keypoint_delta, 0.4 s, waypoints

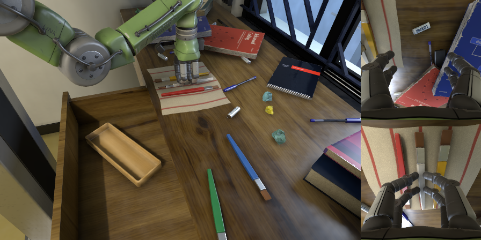R 18 435 641, 0 100 0, -27 0 96, 7, tips 18 -11 145, 18 12 145, -18 12 146, -18 -10 145. L -4 368 840, 0 100 0, -27 0 96, 110, tips 18 63 147, 18 -63 147, -18 -63 147, -18 63 147. Base. Camera 1256, 0 69 72, 100 0 0

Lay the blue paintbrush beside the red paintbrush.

R500487498505500480493500520t500490503i500510501m500510501r500488502 L500500500498499504501500496t500500500i500500500m500500500r500500500 B500500500
